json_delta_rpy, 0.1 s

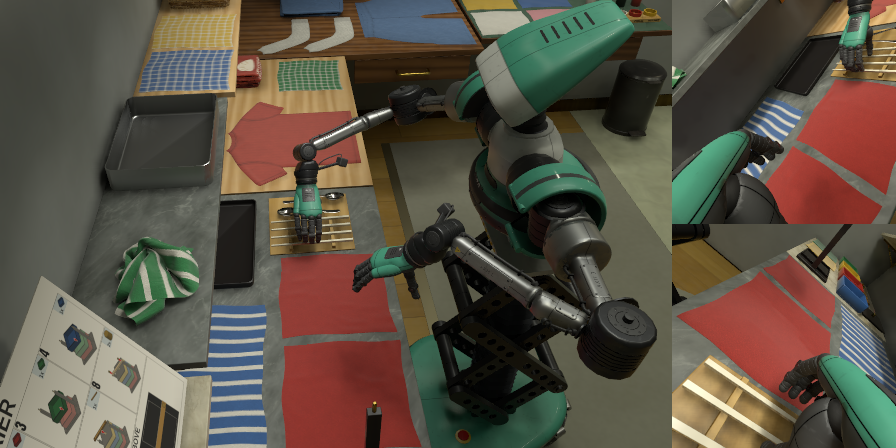R 500 -203 51, 0 0 -100, -2 100 0, 56, tips 15 11 124, 21 82 125, 4 83 125, -12 83 122, -28 85 109. L 364 211 255, -2 0 -100, -90 45 2, 96, tips 15 12 123, 21 -106 124, 4 -106 125, -13 -107 122, -28 -104 102. Base. Camera 544 1078 1210, -6 -75 -66, -100 8 0

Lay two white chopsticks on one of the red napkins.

{"right": {"position": {"x": 0.2, "y": -0.3, "z": -0.4}}}
